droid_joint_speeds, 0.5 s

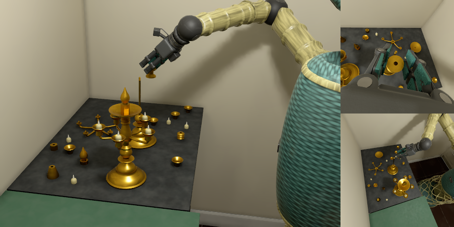R joints 122 51 73 124 66 77 82, 743 -180 347, 71 -7 -70, -10 -100 0, 38. Torso joints 583. Camera 98 1031 772, 38 -83 -42, -90 -43 3

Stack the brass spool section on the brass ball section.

[-0.04, -0.05, -0.02, -0.16, -0.01, -0.08, -0.08, 0.75, 0.000]
